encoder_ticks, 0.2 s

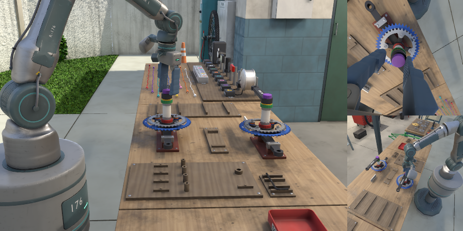R joints -54 19 104 7 58 -7, 307 423 181, -9 5 -99, -84 54 10, 46. Torso joints 159. Base. Camera 680 -838 513, -24 92 -32, 97 26 0
1434,2261,3229,2126,2709,1967,46,159,0,0,2048

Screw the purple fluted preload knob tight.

1433,2261,3228,2126,2710,1967,46,159,0,0,2048
